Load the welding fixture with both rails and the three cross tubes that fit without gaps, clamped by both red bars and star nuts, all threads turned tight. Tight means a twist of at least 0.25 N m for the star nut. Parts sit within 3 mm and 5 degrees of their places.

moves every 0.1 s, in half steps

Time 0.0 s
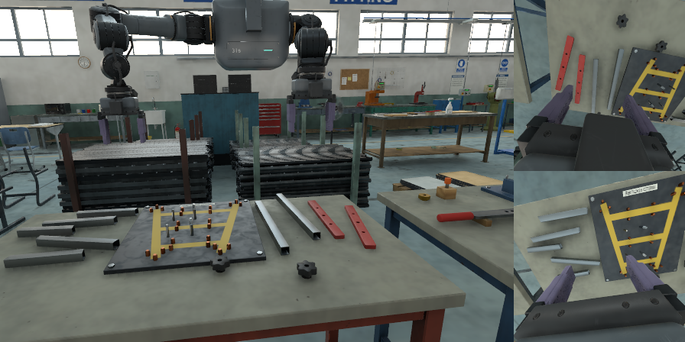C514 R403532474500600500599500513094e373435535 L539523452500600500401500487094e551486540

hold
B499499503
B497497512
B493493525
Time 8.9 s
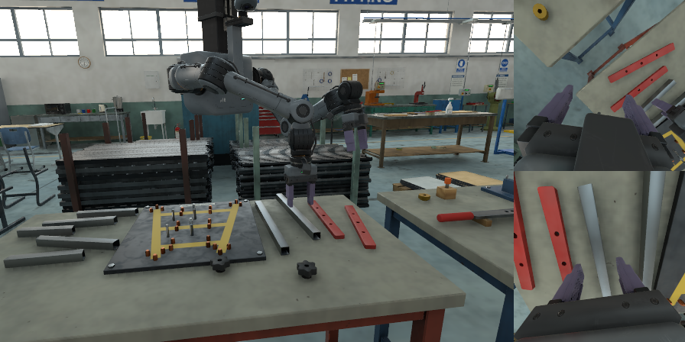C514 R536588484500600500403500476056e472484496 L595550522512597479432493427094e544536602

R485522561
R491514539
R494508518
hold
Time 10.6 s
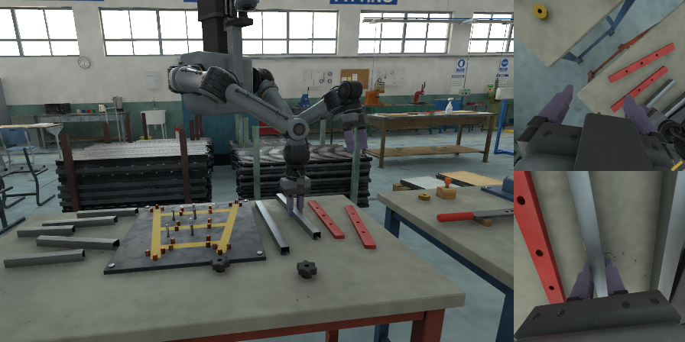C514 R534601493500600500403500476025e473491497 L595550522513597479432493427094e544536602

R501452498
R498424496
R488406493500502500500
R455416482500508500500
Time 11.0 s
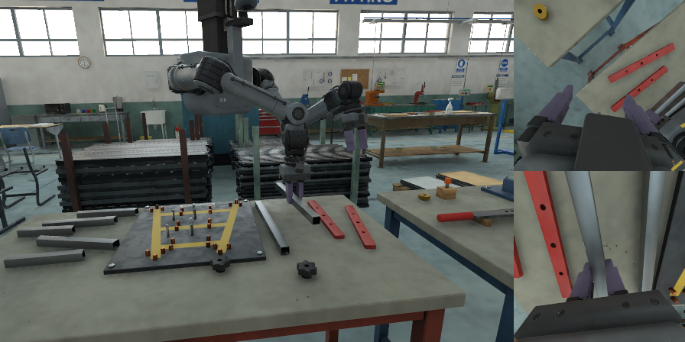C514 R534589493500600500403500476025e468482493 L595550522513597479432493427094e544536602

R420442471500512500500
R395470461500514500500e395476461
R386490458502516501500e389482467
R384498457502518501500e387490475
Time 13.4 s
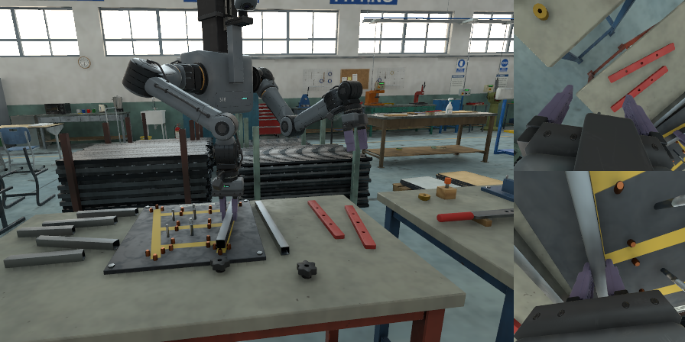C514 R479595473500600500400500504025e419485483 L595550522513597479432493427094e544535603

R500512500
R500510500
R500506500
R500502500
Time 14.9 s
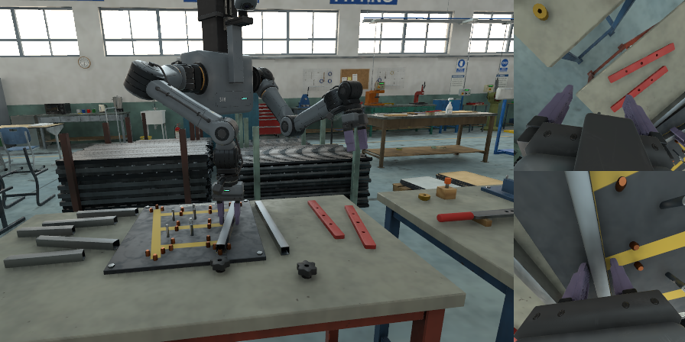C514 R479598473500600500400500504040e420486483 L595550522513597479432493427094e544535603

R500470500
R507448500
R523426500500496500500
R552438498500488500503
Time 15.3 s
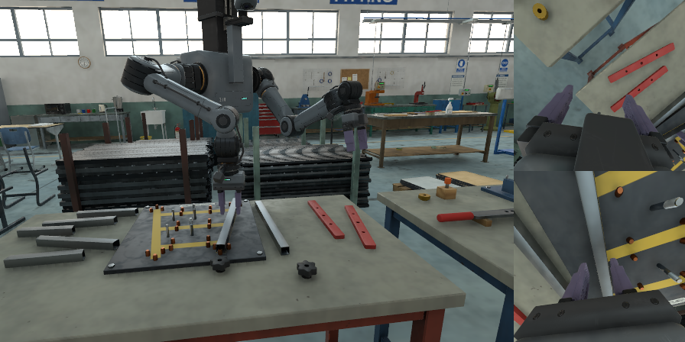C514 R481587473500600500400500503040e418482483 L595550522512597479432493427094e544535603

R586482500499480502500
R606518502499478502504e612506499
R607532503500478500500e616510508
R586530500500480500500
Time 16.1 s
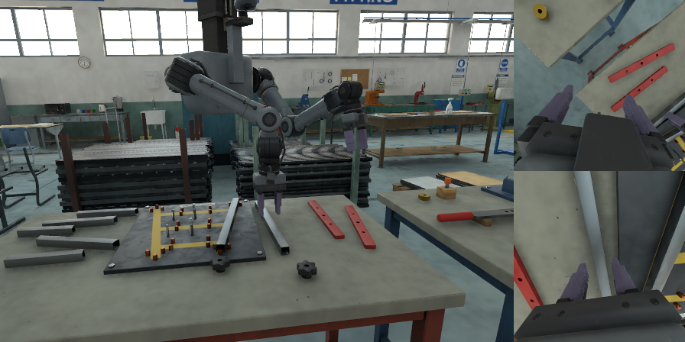C514 R512591473499600500402499480044e449484486 L595550522513597479432493427094e544536603

hold
hold
R498520499
R498538499
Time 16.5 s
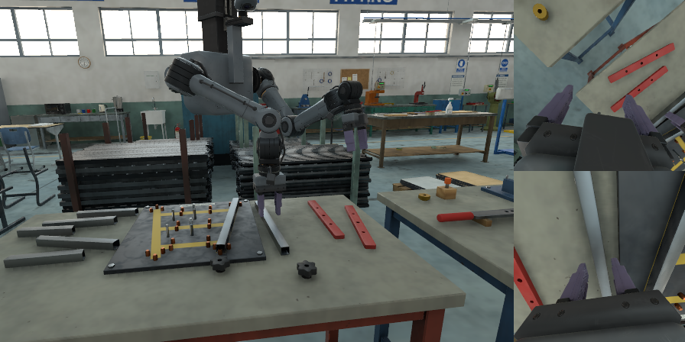C514 R511593473500600500402500480044e450485486 L595550522513597479432493427094e544536603

R499546502
R502540501501500498460
R500524500501500498460
R498508499498500499460
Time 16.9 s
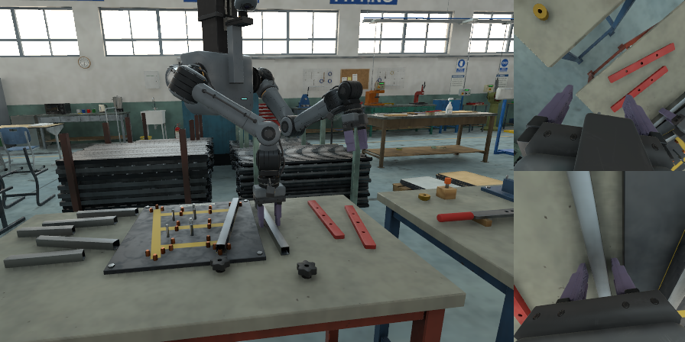C514 R511601473500600501402500480044e451490487 L595550522513597479432493427094e544536603

hold
hold
R500498500500500500470
hold
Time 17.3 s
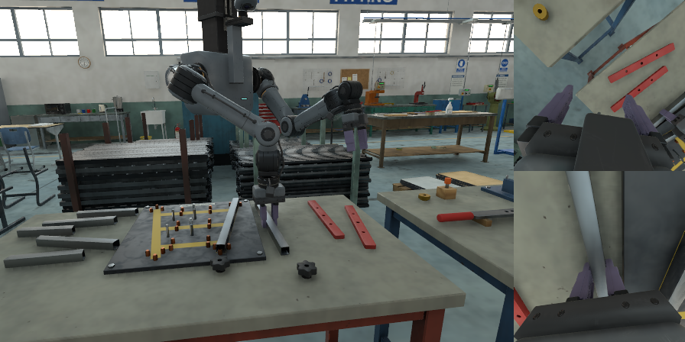C514 R511601473500600500402500480025e451490487 L595550522513597479432493427094e544536603

hold
R501496498
R501476498
R500450500
R497422498
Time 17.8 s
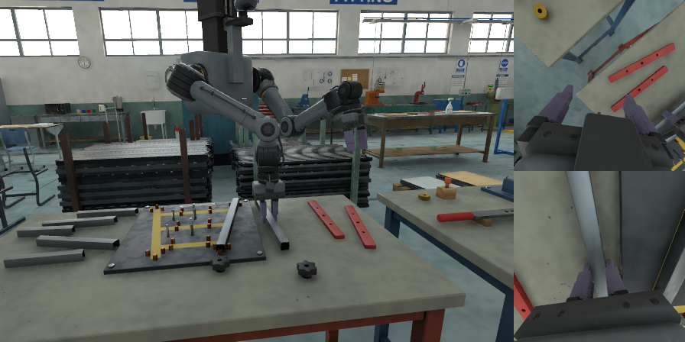C514 R511596473500600500402500480025e449487486 L595550522512597479432493427094e544536603

R485404498
R447416494
R410444491502498501500e409458488
R382474491502496501500e390476493
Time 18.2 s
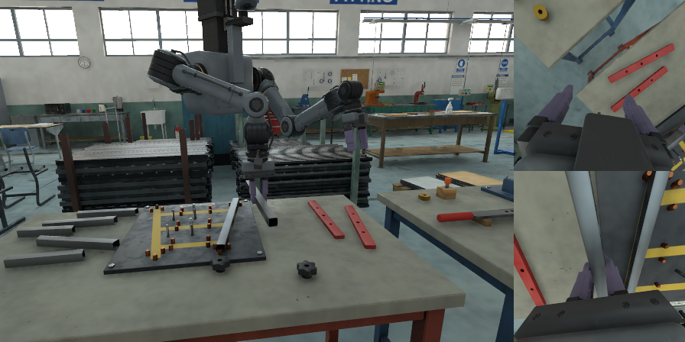C514 R500579472500600500402500479025e435477483 L595550522512597479432493427094e544536603

R376492489502496501500e382494500
R373500490502496501500e381500508
R373498490500496500500
R374498488500496500500
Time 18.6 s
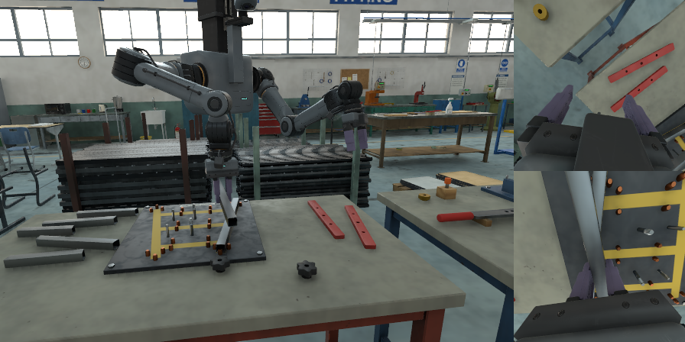C514 R476579470500600500403500476025e408477485 L595550522513597479432493427094e544535603

R372500489500496500500
R373498490500496500500
R376498489501496503500
R379500489501496503500
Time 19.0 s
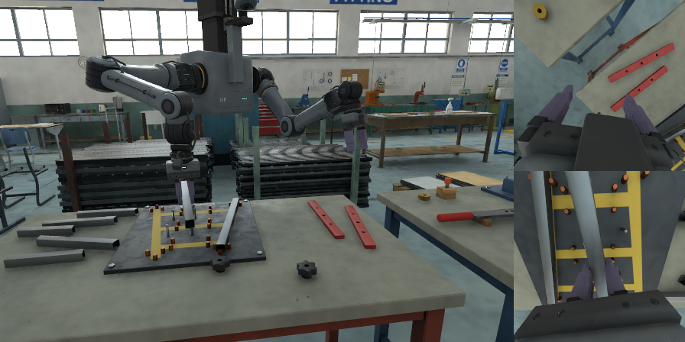C514 R444579468500600500404500472025e382481495 L595550522512597479432493427094e544536603

R383508489500498500500
R407530492500498500500
R439552497
R474554496
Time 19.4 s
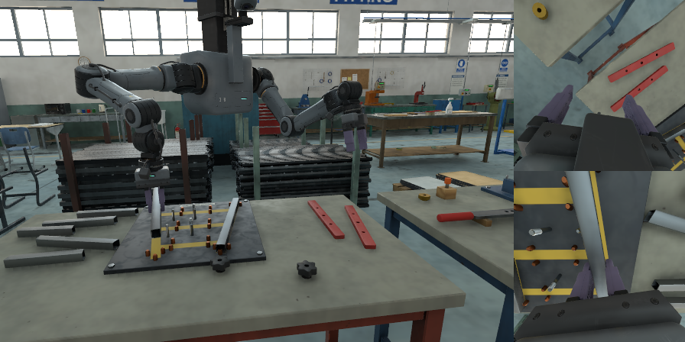C514 R424584466500600500405500470025e370486505 L595550522512597479432493427094e544536603

R492542498
R498522499
hold
hold
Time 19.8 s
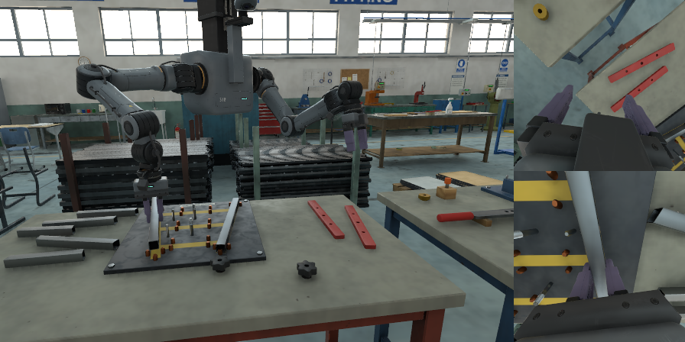C514 R422592466500600500405500470025e371485503 L595550522513597479432493427094e544536603

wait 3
R501498498
hold
R501498498
hold
hold
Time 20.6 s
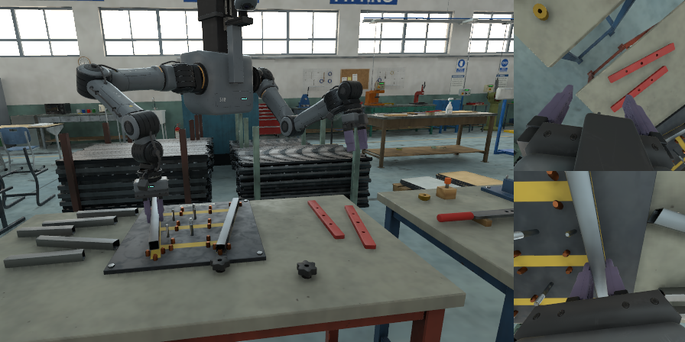C514 R423592466500600500405500470025e371485503 L595550522513597479432493427094e544536603

R500502500
R500508500
R500512500
R500512500
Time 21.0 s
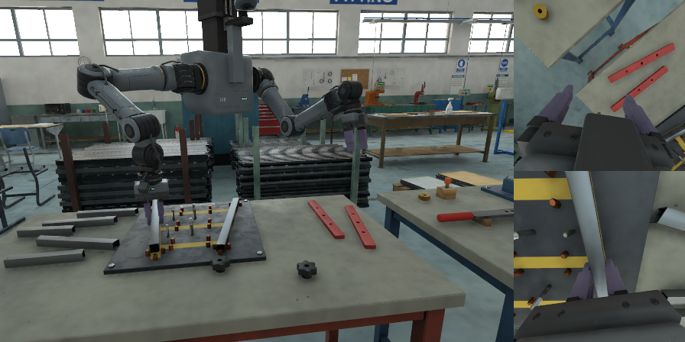C514 R422594466500600500405500470025e372485503 L595550522513597479432493427094e544536603

R500512500
R501512498
R498512499
R498510499
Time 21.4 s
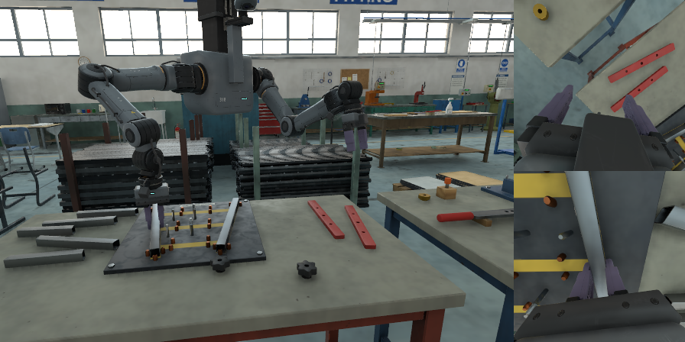C514 R422598466500600500405500470025e374485501 L595550522513597479432493427094e544536603

R500506500
R500502500
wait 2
R500500500500500500515
hold
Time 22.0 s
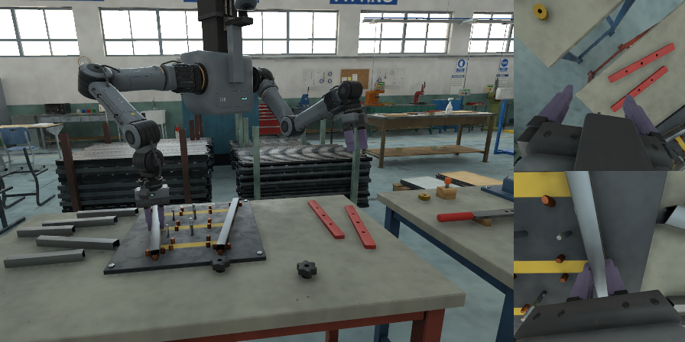C514 R422598466500600500405500470025e374486501 L595550522513597479432493427094e544536603

hold
hold
hold
hold
R500496500
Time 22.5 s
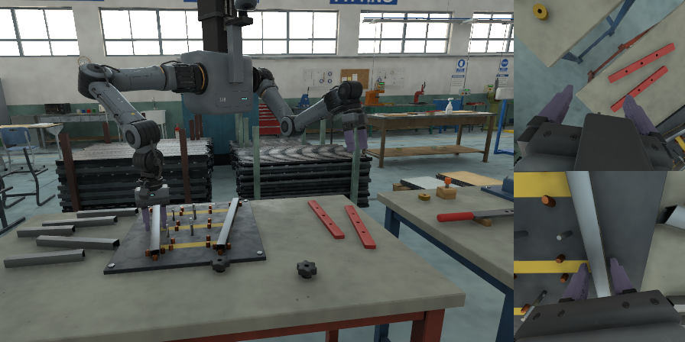C514 R422598466500600500405500470040e374486501 L595550522513597479432493427094e544536603

R500476500
R497452498500496500500
R479432485500480500503
R457428470502458501506
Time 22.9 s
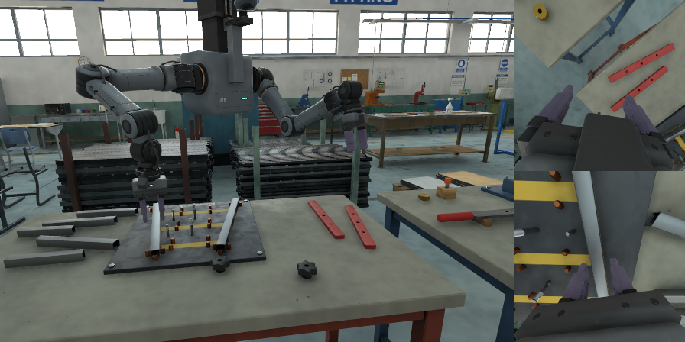C514 R421589464500600499407500464040e369485505 L595550522513597479432493427094e544536603

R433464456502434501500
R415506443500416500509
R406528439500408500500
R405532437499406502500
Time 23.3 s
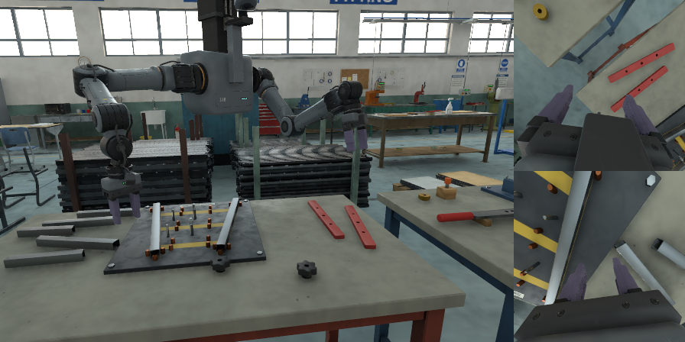C514 R403587453501600500443501418049e367485508 L595550522512597479432493427094e544536603

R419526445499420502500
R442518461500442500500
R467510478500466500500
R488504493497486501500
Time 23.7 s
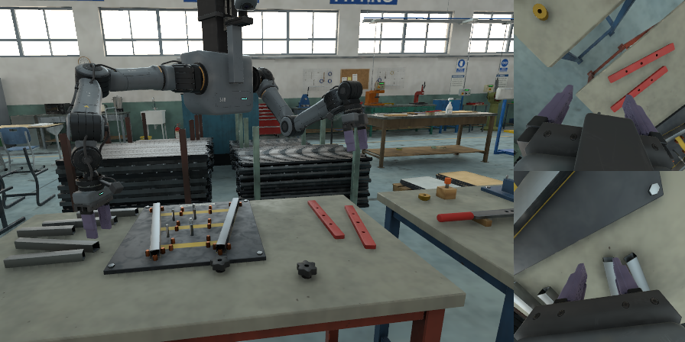C514 R390591444500600501486501401049e370485504 L595550522513597479432493427094e544536603

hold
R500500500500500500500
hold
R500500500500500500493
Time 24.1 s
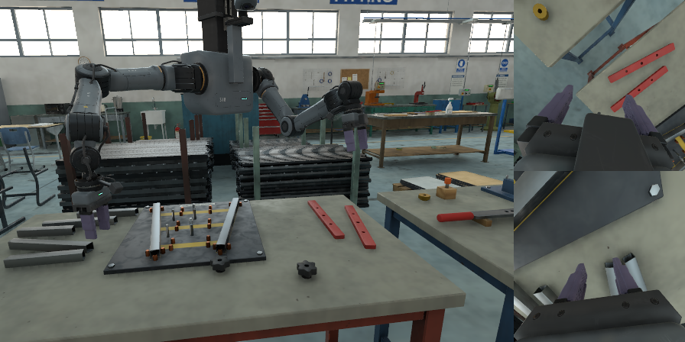C514 R389591443500600500487500401049e370485505 L595550522513597479432493427094e544536603

R486498496
R462496486500500500485
R448492481
R447492480
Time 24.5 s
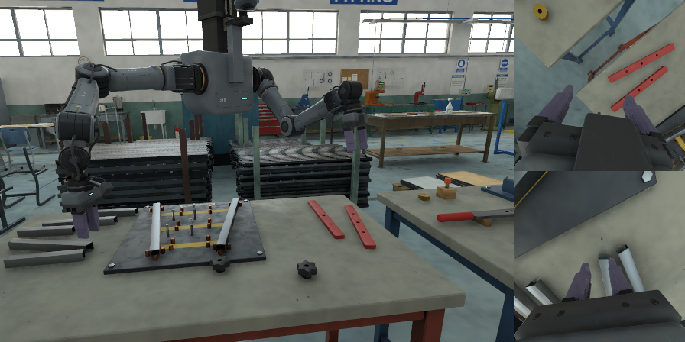C514 R383590441500600500487500401034e370485505 L595550522512597479432493427094e544536603

R463494485
R485498494
hold
hold
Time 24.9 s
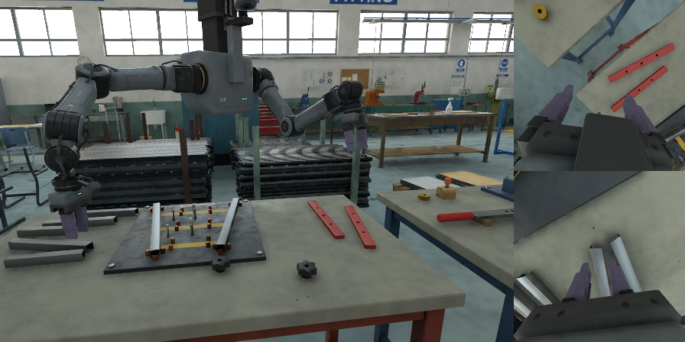C514 R378589439500600500487500401034e370485504 L595550522513597479432493427094e544536603

R497500501500500500510
R486506503
R474516505500500500514
R474528505
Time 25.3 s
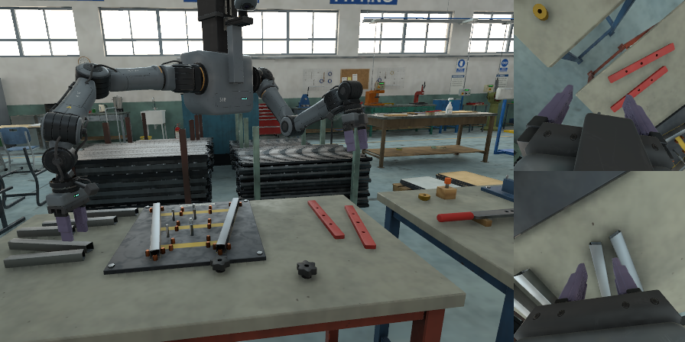C514 R375591440500600500487500401048e370485504 L595550522513597479432493427094e544536603

R484536504
R493536500
R497530501499500502460
R500518500499500502460
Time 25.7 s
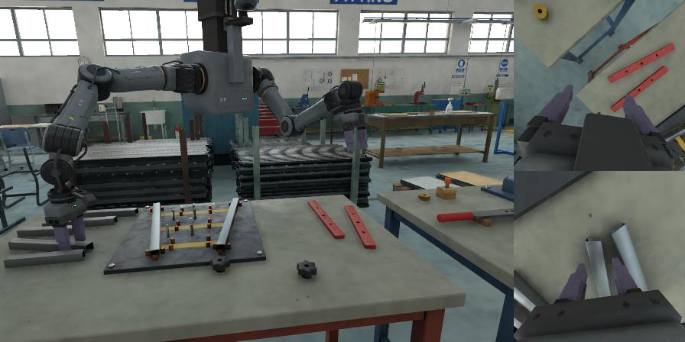C514 R372599440500600500487500401048e373486502 L595550522513597479432493427094e544536603

R500506500500500500460
hold
R500498500500500500463
hold
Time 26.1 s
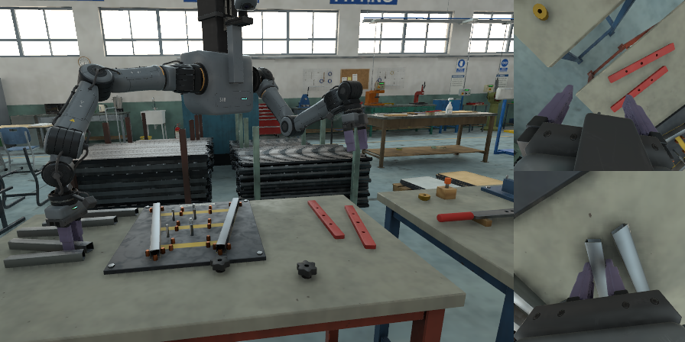C514 R372600440500600500487500401025e373486502 L595550522513597479432493427094e544536603

R500496500
R498478499
R498454499
R502428501
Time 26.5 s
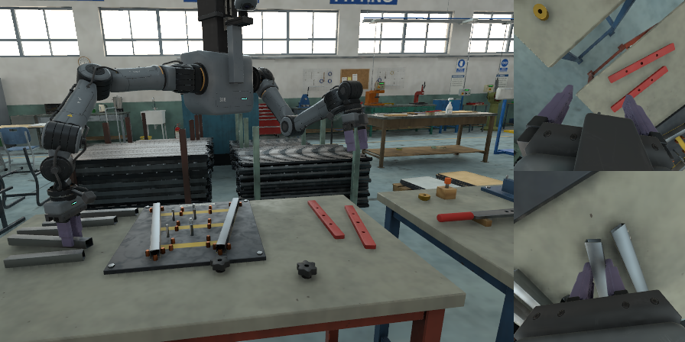C514 R372595440500600500487500401025e370485504 L595550522513597479432493427094e544536603

R512410507e463496534
R539418525502496501500
R568442545502492501500
R588470559500492500500e479480524 Le499500502
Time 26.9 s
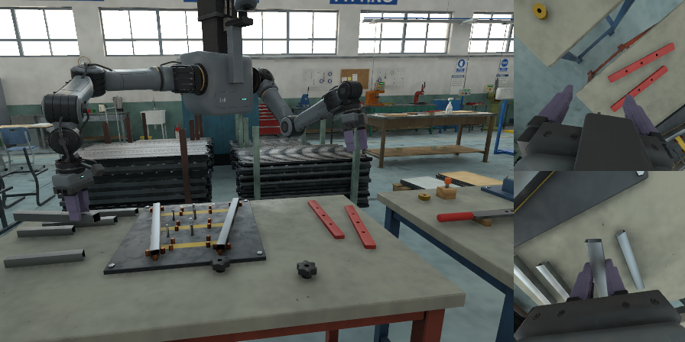C514 R378579444500600500489500401025e362484512 L595550522512597479432493427094e544536602

R598490565501492498500e487482518
R603500570502492501500
R604500568502492501500
R603500570500492500500
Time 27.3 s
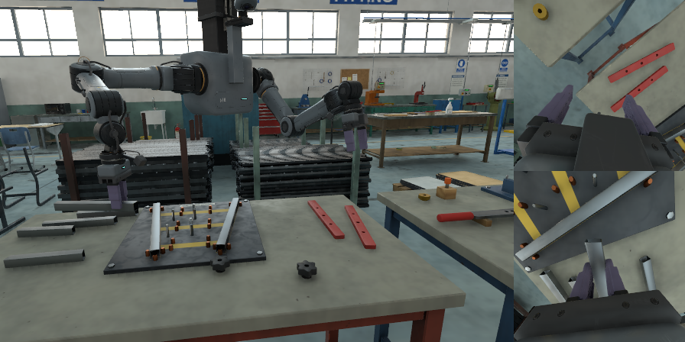C514 R403577461499600500496500400025e361482514 L595550522513597479432493427094e544536602

R603500570501492498500
R603500570503492499500
R604500568502490501500
R602500567500490500500
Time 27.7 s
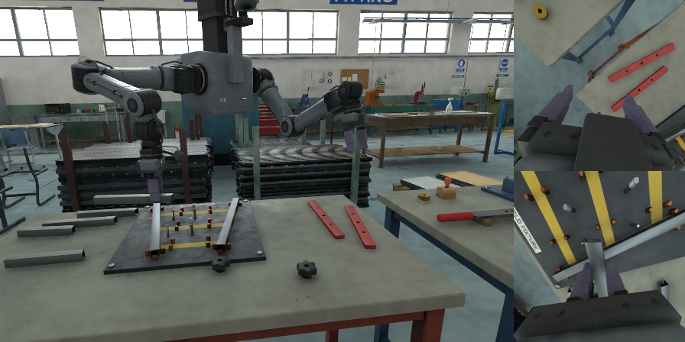C514 R425577476500600500502500400025e365482509 L595550522513597479432493427094e544536602

R601500569500492500500
R601500569500492500500
R602498567500492500500
R600498566502492501500e592508438
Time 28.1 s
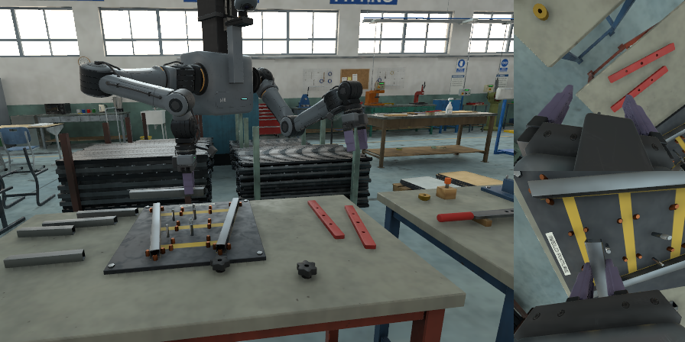C514 R448577492501600500508500400025e379485497 L595550522513597479432493427094e544536602

R594502565501492503500e605502441
R572522547499494502500
R544544531500496500500
R519548516
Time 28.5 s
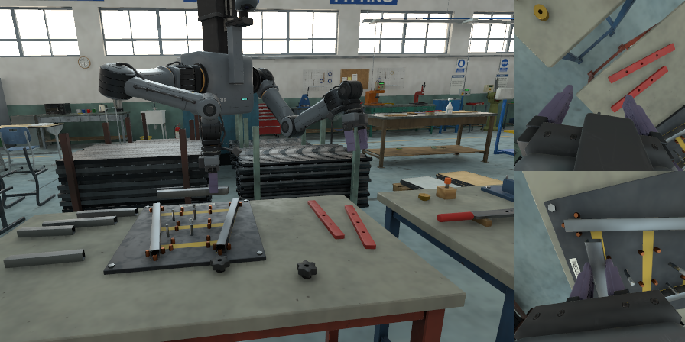C514 R464581502500600500512500401025e398487488 L596550522513597479432493427094e545536602

R502540504
R499522497
R499506497
hold
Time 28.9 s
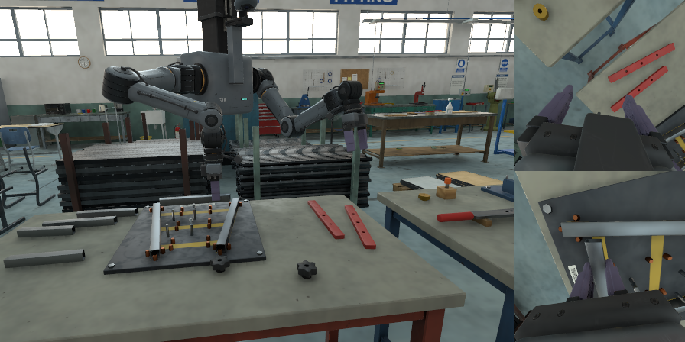C514 R465588503500600500513500401025e400489487 L595550522513597479432493427094e544536602

hold
R500504500501498503500
R500510500
R500514500
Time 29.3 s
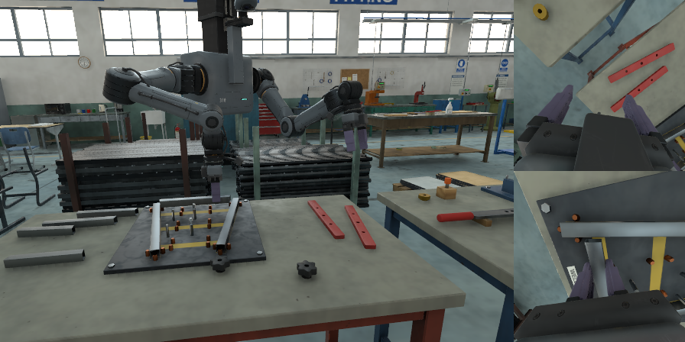C514 R465590503500600500514500401025e400490487 L595550522513597479432493427094e544536602

R500512500499500502500
R500508496
R500504493
R500504493
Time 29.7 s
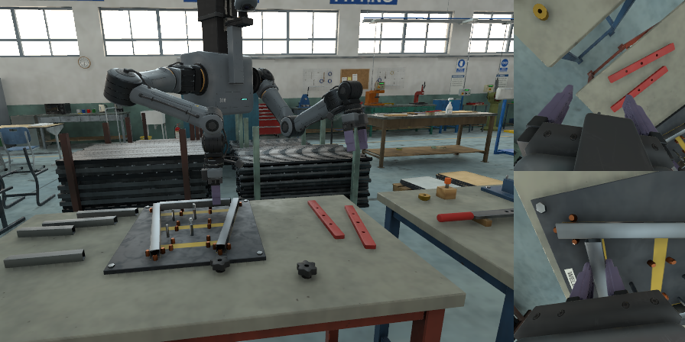C514 R465592502500600500514500401025e401491487 L595550522513597479432493427094e544536602

R499504495
R500504496
R499506497
R500510500
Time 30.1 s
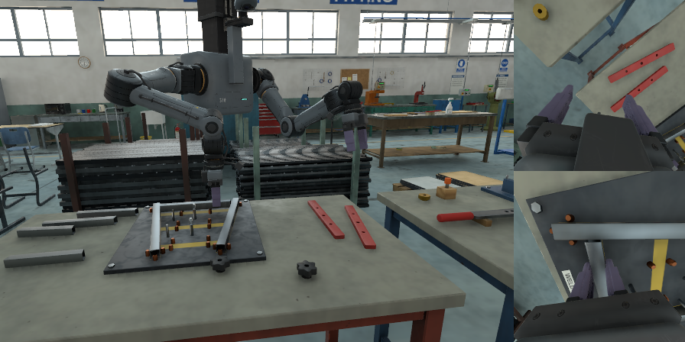C514 R465593502500600500514500401025e401491487 L595550522513597479432493427094e544536602

R500512500
R500512500
R500510500
R498506499
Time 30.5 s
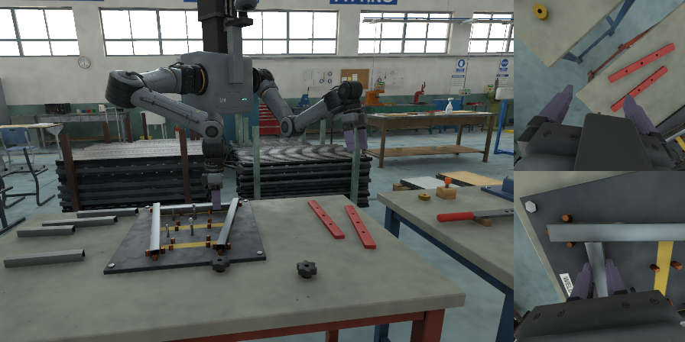C514 R465596502500600500514500401025e402492487 L595550522513597479432493427094e544536602

R498504499
hold
R500500500
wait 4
R500502500500500500516
hold
hold
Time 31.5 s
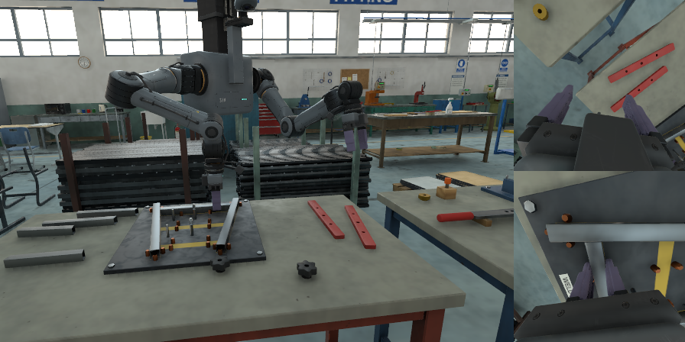C514 R465597502500600500514500401025e402493487 L595550522513597479432493427094e544536602

hold
hold
hold
R500486500
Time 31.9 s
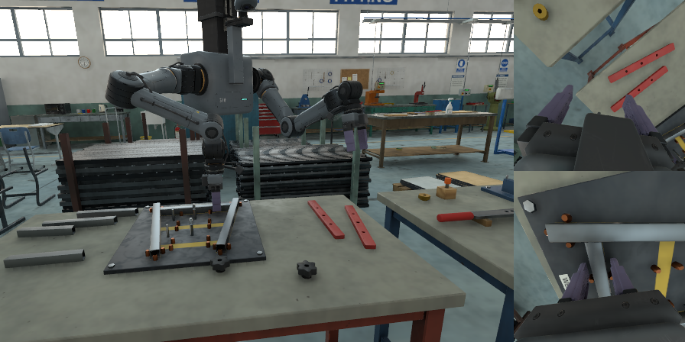C514 R465597502500600500514500401041e402493487 L595550522513597479432493427094e544536602

R500464500
R489442496500508500500
R471422490500520500500
R439432485500540500500
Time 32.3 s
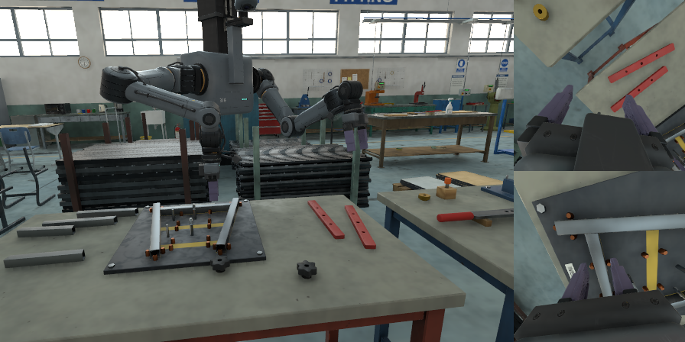C514 R462585501500600500506500400041e396488489 L595550522513597479432493427094e544536602

R403466475500566500500
R379492468502582501500
R373500467502586501500
R376502466499586502500
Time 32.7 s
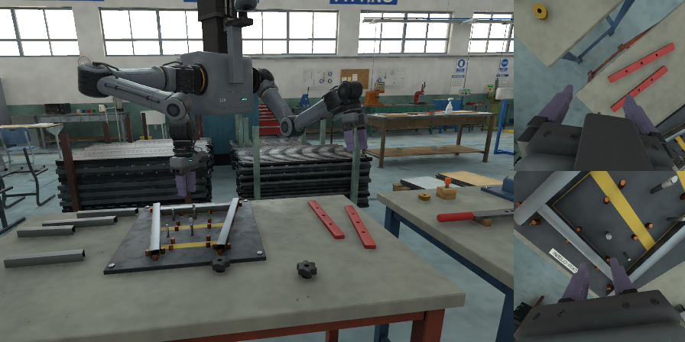C514 R438580494500600500451500413041e371484503 L595550522512597479432493427094e544536602

R374502465499586502500e415488589 Le499500502
R374504465500586500500e425492591
R376508466500584500500e441494584
R375510468499584502500e454494573
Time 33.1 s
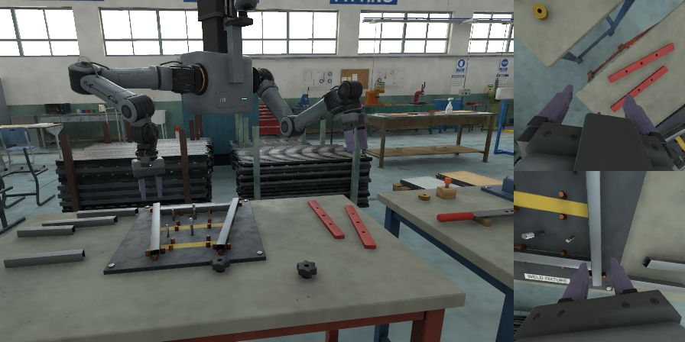C514 R410581486500600501407500462041e355482522 L595550522512597479432493427094e544536602

R375510468499584502500e465496563
R376512466499584502500e472498551
R376512466497586501500e481502544
R376512466497586501500e483506532
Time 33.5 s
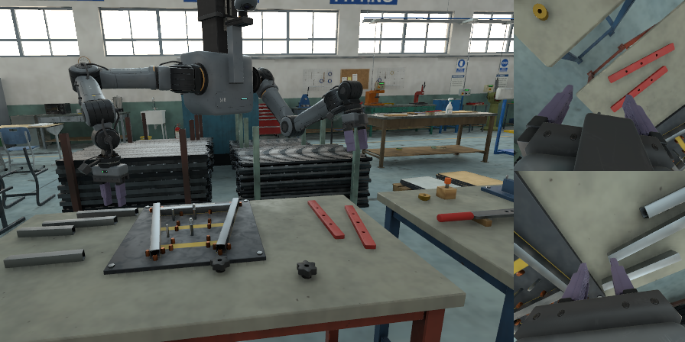C514 R386583480499600500402499519041e348482535 L595550522512597479432493427094e544536603

R378512467500584500500e493510517
R376512466500584500500e498514508
R376512466499584502500e501516494
R379512468499582502497e506518482
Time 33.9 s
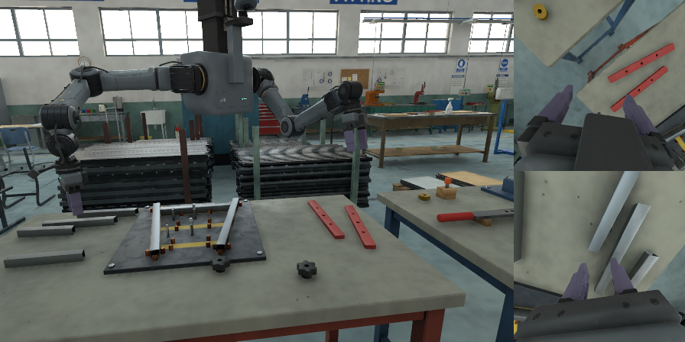C514 R354587472500600501441499581041e348484537 L595550522512597479432493427094e544536602

R385512467499580502500e513520470
R401510471499568502500
R431506480499548502500
R460504488499526502500
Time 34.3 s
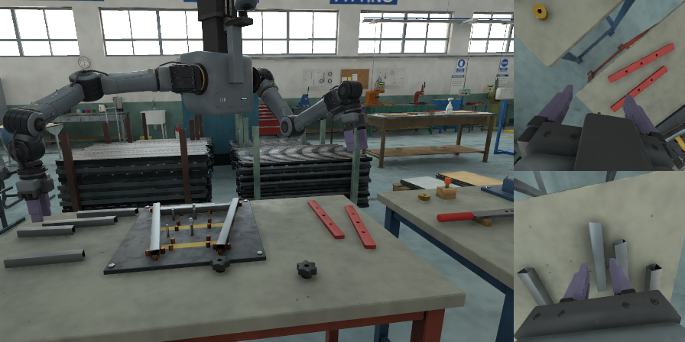C514 R333589466500600500489500599038e351488530 L595550522513597479432493427094e544536602

R485502494499510502500
hold
hold
hold
